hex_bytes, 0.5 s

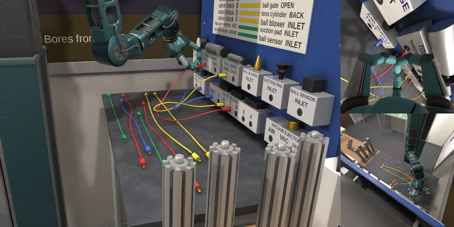R 104 229 1194, 68 72 16, 55 -35 -76, 1, tips 0 -10 137, 6 3 134, -8 5 137. Base. Camera 375, 0 34 94, 100 -1 0

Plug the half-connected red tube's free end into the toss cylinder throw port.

8758228207718F57F9F198008437C77BE7D87B683E7DA7AA800800800
